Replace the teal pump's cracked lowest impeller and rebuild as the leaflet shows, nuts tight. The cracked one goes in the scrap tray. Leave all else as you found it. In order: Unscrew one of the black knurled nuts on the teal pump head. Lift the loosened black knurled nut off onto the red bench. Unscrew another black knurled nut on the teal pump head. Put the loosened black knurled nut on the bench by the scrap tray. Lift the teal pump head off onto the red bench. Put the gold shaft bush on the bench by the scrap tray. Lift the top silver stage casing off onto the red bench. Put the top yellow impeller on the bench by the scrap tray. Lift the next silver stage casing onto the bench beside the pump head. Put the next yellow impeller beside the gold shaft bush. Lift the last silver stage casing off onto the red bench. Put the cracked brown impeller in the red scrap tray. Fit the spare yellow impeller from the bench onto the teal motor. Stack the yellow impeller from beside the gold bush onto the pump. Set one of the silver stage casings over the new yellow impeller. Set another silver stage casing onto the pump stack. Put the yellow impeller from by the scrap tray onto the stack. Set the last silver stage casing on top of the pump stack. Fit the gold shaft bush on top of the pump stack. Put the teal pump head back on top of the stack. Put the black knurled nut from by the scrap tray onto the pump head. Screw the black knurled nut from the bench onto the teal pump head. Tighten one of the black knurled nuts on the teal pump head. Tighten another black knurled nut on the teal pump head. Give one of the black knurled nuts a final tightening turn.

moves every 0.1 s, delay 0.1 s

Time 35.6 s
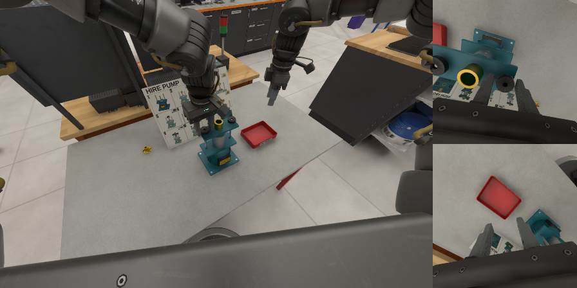C553 R555588373500600500485500401044e589503322 L490595337500600500413500452040e445491302 E494553

L500500499500504500500
L499500500
L499500500500500500479
hold
hold
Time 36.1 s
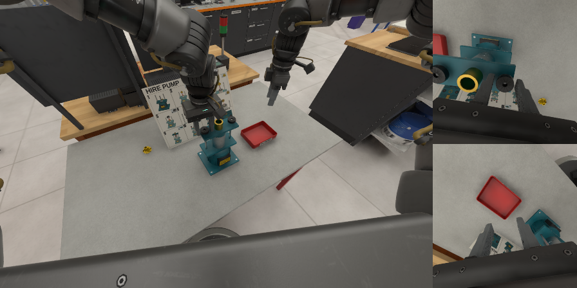C553 R555588372500600500485500401044e589503322 L490595336500600500409500458034e446491302 E494553

hold
L500500500500492500500
L500500500500479500500
L500500500500464500500
L500500500500451500500
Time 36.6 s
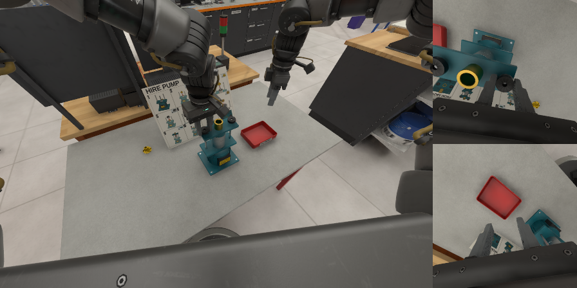C553 R555588373500600500485500401044e588503322 L490595336500600500418500442031e445491302 E494553

L500500500500443500500
L500500500500440500500
L500500500500441500500
L500500500500441500500
L500500500500440499500
